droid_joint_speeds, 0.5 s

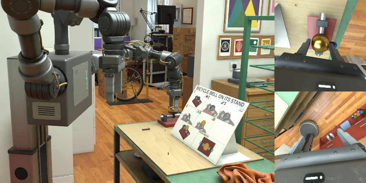R joints -4 141 23 118 -71 50 140, 367 -407 1253, 0 0 -100, 0 -100 0, 110. L joints 109 56 -121 82 -77 12 139, 528 515 967, 0 0 -100, -40 92 0, 64. Torso joints 751. Base. Camera 570 -1373 1477, -13 97 -22, 99 14 2

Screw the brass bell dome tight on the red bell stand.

[0.00, -0.01, 0.00, 0.01, 0.00, -0.01, 0.00, 0.00, 0.07, -0.02, -0.15, 0.02, 0.09, 0.05, -1.05, 0.54, 0.003, 0.000, 0.000, 0.000]
